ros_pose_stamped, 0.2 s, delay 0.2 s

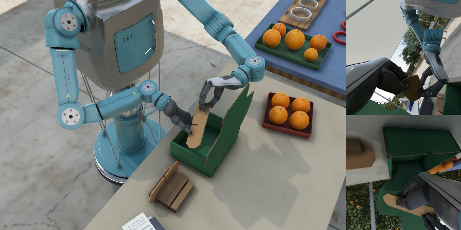R 540 -138 973, 89 -39 22, 44 66 -60, 1, tips 15 37 125, 24 52 126, 6 53 126. L 536 -70 1037, 10 -77 -63, 49 59 -64, 0, tips 15 -39 124, 24 -53 125, 6 -52 126. Base. Camera 937 -667 1812, -44 49 -75, 74 68 1
right_pose: {position: {x: 0.5403, y: -0.1379, z: 0.9728}, orientation: {x: -0.078, y: 0.618, z: -0.403, w: 0.671}}
right_gripper: {position: 0.0008}
right_thumb: {thumb_x: 0.0148, thumb_y: 0.0366, thumb_z: 0.1249}
right_index: {index_x: 0.0238, index_y: 0.0516, index_z: 0.1260}
right_middle: {middle_x: 0.0058, middle_y: 0.0532, middle_z: 0.1258}
left_pose: {position: {x: 0.5360, y: -0.0698, z: 1.0368}, orientation: {x: 0.209, y: 0.879, z: -0.401, w: 0.151}}
left_gripper: {position: 0.0000}
left_thumb: {thumb_x: 0.0154, thumb_y: -0.0391, thumb_z: 0.1243}
left_index: {index_x: 0.0237, index_y: -0.0530, index_z: 0.1254}
left_middle: {middle_x: 0.0062, middle_y: -0.0522, middle_z: 0.1256}
base: {forward: 0.0000, left: 0.0000, turn_left: 0.000}

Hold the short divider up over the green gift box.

right_pose: {position: {x: 0.5172, y: -0.1310, z: 0.9665}, orientation: {x: -0.067, y: 0.628, z: -0.400, w: 0.664}}
right_gripper: {position: 0.0149}
right_thumb: {thumb_x: 0.0147, thumb_y: 0.0281, thumb_z: 0.1244}
right_index: {index_x: 0.0233, index_y: 0.0635, index_z: 0.1265}
right_middle: {middle_x: 0.0058, middle_y: 0.0622, middle_z: 0.1253}
left_pose: {position: {x: 0.5360, y: -0.0696, z: 1.0369}, orientation: {x: 0.209, y: 0.879, z: -0.401, w: 0.151}}
left_thumb: {thumb_x: 0.0171, thumb_y: -0.0513, thumb_z: 0.1200}
left_index: {index_x: 0.0218, index_y: -0.0460, index_z: 0.1225}
left_middle: {middle_x: 0.0056, middle_y: -0.0453, middle_z: 0.1222}
